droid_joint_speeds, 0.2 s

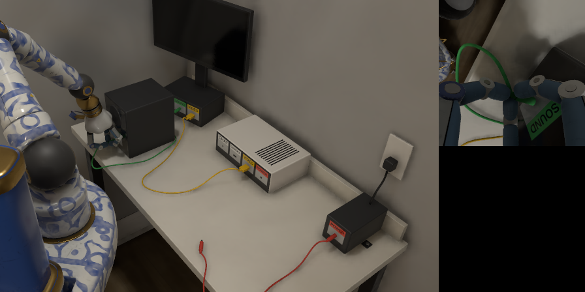R joints -48 54 -48 116 62 27 4, 511 25 36, 19 -18 -96, 69 -67 26, 7, tips 0 -11 132, 11 5 133, -10 4 133. Torso joints 528. Base. Camera -695 -416 1000, 79 5 -61, 10 -99 4

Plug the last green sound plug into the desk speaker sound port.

[0.01, 0.00, 0.00, 0.00, 0.00, 0.00, 0.00, 1.00, 0.000, 0.000, 0.000, 0.000, 0.000, 0.000, 0.000, 0.000, 0.000, 0.000, 0.000, 0.000, 0.00]
